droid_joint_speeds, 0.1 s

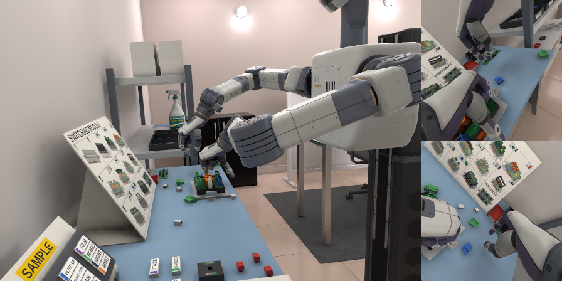R joints 111 72 -122 119 64 -47 43, 514 -296 100, 0 0 -100, 97 25 0, 9, tips 15 30 124, 15 64 125, 6 44 74, -10 40 66, -21 39 60. L joints 72 2 -94 98 32 -62 82, 441 -223 39, -4 -27 -96, -86 50 -11, 49, tips 7 29 113, 20 -33 76, 7 -35 77, -9 -33 68, -20 -34 60. Torso joints 635. Base. Camera 560 860 351, -11 -98 -18, -99 12 -6

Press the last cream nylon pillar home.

[0.00, 0.01, 0.00, 0.00, 0.00, 0.00, -0.01, 0.91, 0.000, 0.000, 0.000, 0.000, 0.000, 0.000, 0.000, 0.000, 0.000, 0.000, 0.000, 0.000, 0.000, 0.000, 0.000, 0.01, -0.03, 0.01, -0.03, 0.01, -0.01, -0.01, 0.49, 0.000, 0.000, 0.000, 0.000, 0.000, 0.000, 0.000, 0.000, 0.000, 0.000, -0.009, -0.010, 0.000, 0.000, 0.000, -0.001, 0.000, 0.000, 0.00]
